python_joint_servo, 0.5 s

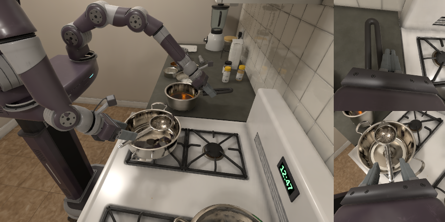R joints 27 7 54 107 92 44 15, 404 -190 158, 47 54 -70, 77 -64 2, 56. L joints 4 57 27 55 114 11 56, 719 191 98, 71 -13 -69, -18 -98 0, 3. Torso joints 859. Camera 611 -603 590, -13 78 -62, 99 15 -1
right.servo_j([0.471, 0.124, 0.937, 1.871, 1.607, 0.767, 0.267])
right.gripper.move(0.056)
left.servo_j([0.062, 0.999, 0.472, 0.954, 1.991, 0.191, 0.976])
left.gripper.move(0.003)
torso.move(0.859)

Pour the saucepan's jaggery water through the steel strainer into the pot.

right.servo_j([0.469, 0.124, 0.937, 1.871, 1.607, 0.767, 0.268])
left.servo_j([0.205, 1.224, 0.048, 1.134, 1.596, 0.194, 1.333])
left.gripper.move(0.007)
